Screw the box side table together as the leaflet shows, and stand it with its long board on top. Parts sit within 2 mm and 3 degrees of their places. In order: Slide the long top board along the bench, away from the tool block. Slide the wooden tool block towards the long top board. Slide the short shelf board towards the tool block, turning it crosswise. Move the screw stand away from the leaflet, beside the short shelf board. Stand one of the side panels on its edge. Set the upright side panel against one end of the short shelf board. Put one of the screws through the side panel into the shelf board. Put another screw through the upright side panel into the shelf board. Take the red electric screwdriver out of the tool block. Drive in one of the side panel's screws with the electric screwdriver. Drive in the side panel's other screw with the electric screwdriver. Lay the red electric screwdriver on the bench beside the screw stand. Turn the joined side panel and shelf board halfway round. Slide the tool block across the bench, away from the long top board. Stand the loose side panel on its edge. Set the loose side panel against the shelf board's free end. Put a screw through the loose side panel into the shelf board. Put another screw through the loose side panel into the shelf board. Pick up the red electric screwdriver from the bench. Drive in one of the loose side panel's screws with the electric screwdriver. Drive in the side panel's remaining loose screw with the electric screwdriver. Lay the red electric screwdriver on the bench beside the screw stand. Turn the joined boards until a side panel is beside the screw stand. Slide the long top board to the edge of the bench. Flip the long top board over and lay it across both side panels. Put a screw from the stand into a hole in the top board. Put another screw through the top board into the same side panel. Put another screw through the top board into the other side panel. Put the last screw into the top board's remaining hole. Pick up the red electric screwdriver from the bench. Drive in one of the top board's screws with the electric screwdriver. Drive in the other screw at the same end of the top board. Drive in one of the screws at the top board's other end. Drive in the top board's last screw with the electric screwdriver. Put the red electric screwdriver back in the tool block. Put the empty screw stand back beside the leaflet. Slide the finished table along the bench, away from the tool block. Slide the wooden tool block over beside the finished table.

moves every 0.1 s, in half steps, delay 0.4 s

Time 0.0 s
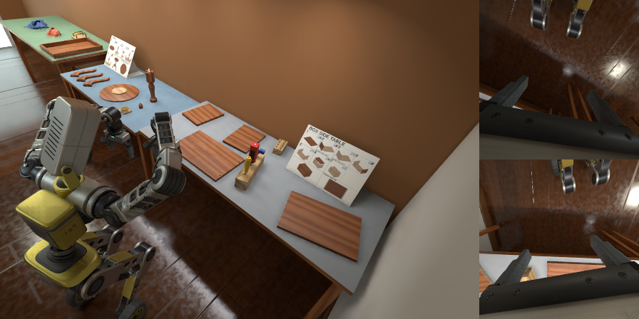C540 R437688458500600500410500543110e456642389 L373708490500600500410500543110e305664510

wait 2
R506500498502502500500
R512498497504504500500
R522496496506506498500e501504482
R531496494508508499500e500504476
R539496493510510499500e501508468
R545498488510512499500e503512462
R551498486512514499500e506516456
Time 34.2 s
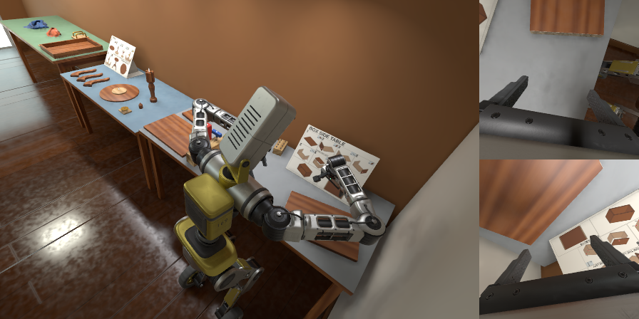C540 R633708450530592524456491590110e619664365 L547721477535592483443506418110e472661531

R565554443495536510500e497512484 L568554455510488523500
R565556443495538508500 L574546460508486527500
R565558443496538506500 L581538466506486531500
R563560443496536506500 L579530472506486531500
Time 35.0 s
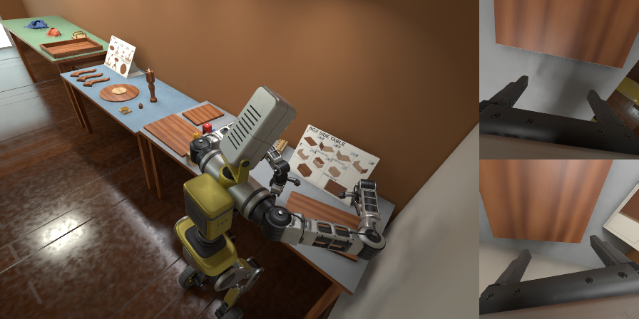C540 R662731425521598503511494599110e618671359 L574744458503600500456501410110e526669510

R537532465496524502500
R511510489498508500500
hold
R500498500
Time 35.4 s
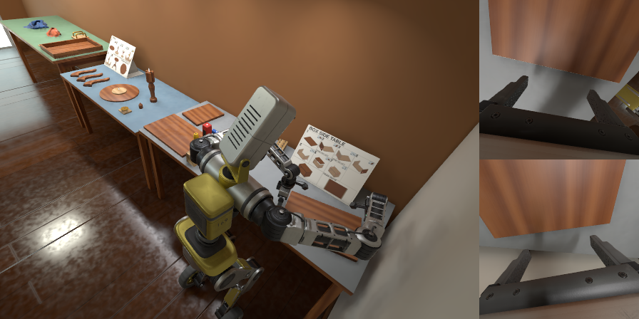C540 R675743412518598493539499592110e618676363 L577745457499600500458499409110e528670507

R500504500 L500504500
R496524502 L498524502
R492544503 L496544504
R492550503 L500550502
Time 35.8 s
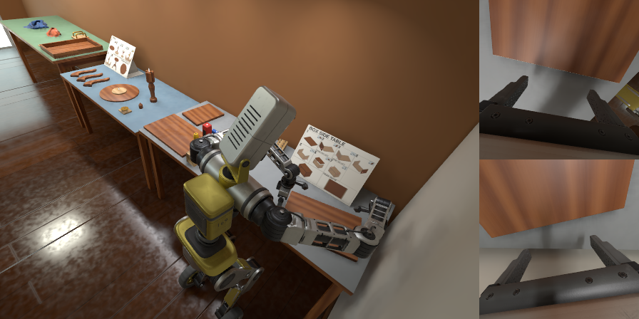C540 R677744411518598492542500591110e618676363 L577745457500600500458500409110e528670508

R494542503 L506542498
R490526503 L508526495
R485512507 L513512493
R481504509 L517504491
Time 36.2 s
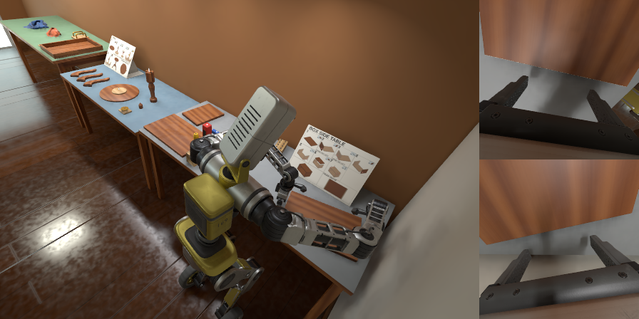C540 R675751411518598492542500591110e618679364 L577752458500600499458499409110e529674507

R481502509 L521500492
R483500507 L519500491
R481500509500500502500 L514500495500500498500
R467502515500502502500 L507500509500504496500
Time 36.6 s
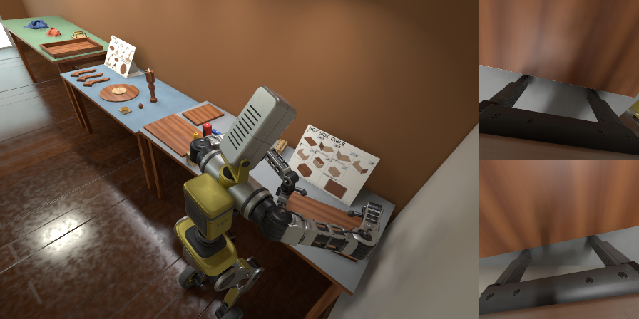C540 R673755413518598492542500591110e618681364 L579756457500600500458499409110e530677504

R450502522502506504500 L494500528500506496500
R423504534503512506500 L476498554498512496500
R402504544503518506500 L464498575498518496500
R392504545503520506500 L461498583498520498500
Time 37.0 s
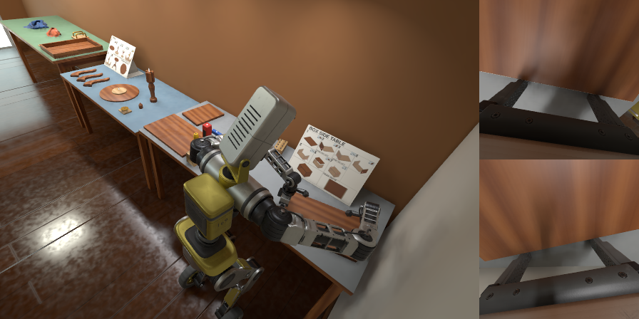C540 R671755412520597490544500590110e618680363 L580756457498600500456500410110e531677504

R390502543503522506500 L463498583498522498500
R386502543503524506500e501502510 L463498583498524498500
R382502545503524508500e503502518 L465498583498524498500
R382502543505526508500e502506522 L469498580496526498500
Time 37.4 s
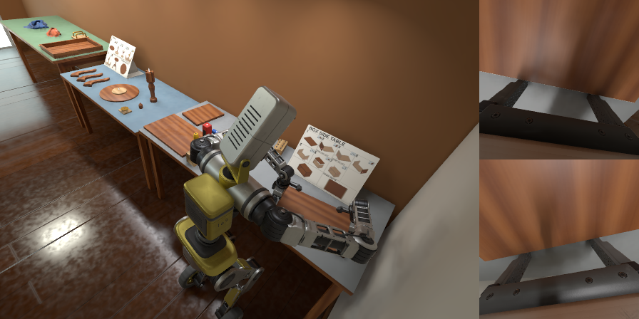C540 R657755417520597488554499584110e617680360 L571756472499600501446500416110e520675515

R380500542505526506500 L471498580496528498500
R380500542505528506500 L476498576496528496500
R380500544505528506500 L478498574498528498500
R382498543506528504500 L484498569498530498500e461492513
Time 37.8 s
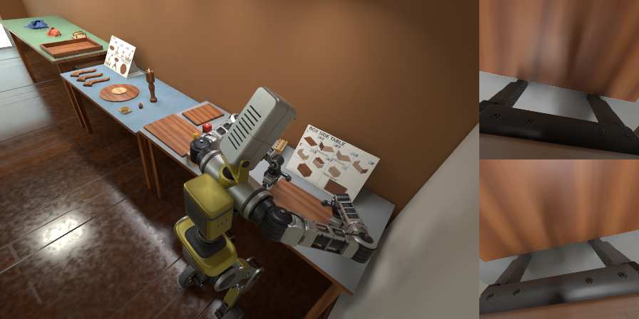C540 R639755421517597485566500575110e618680361 L563756489498600501434500425110e509673522

R384500541506530504500 L487498563496530498500e469488510
R384500543508530505500 L491498559496530498500e471492508
R386498543508532505500 L493500556496532498500
R386498543506532504500 L498498550496532498500
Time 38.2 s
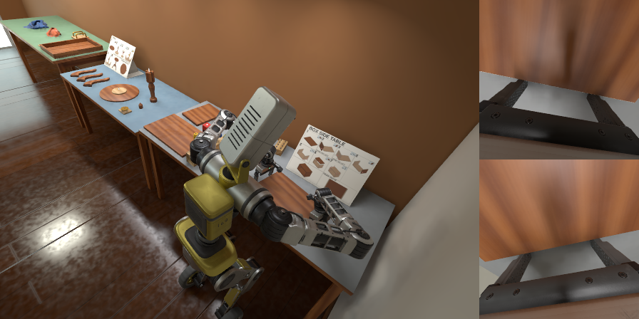C540 R615755427514597481581500559110e618684368 L556756510499600501419500441110e494671529

R388496545506532504500 L500498546496534498500
R390496545508534505500 L505498541496534498500
R394498546508534503500 L507498535496534498500
R396496548508534503500 L510498531496536498500
